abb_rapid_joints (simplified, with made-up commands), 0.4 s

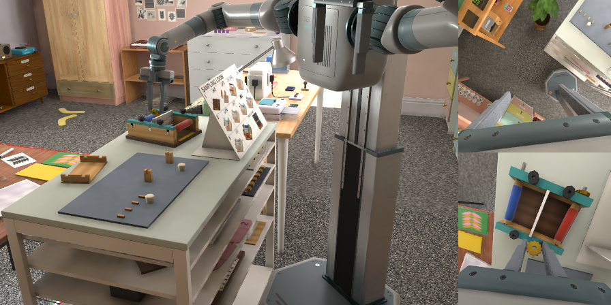R joints 65 83 -81 103 -99 69 153, 504 -574 144, 13 0 -99, -74 66 -10, 40. L joints 121 76 -83 123 -61 115 -125, 384 418 496, 0 0 -100, 0 -100 0, 128. Torso joints 855. Base. Camera 1023 1210 698, -40 -83 -38, -90 44 -2
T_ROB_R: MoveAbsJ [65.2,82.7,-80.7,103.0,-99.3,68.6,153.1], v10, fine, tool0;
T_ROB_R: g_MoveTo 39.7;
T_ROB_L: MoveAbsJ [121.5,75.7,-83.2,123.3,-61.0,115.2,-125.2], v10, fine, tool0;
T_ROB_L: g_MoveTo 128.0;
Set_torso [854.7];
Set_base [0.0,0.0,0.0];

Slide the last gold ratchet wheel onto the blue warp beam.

T_ROB_R: MoveAbsJ [59.0,95.8,-84.6,89.7,-67.7,47.9,119.6], v300, fine, tool0;
T_ROB_R: g_MoveTo 29.8;
T_ROB_L: MoveAbsJ [121.4,75.6,-83.3,123.2,-61.1,115.2,-125.2], v10, fine, tool0;
Set_base [-0.1,-0.1,0.0];
